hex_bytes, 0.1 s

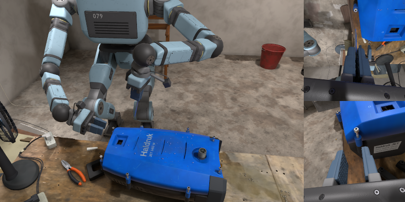R -216 607 678, 93 31 -18, -19 0 -98, 28. L -65 458 689, -21 98 6, -39 -3 -92, 3. Camera 742, -1 57 82, 100 1 0

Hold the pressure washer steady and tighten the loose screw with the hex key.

8A67A37CF7E278681EB487D37E67EE7C97959A1FEC
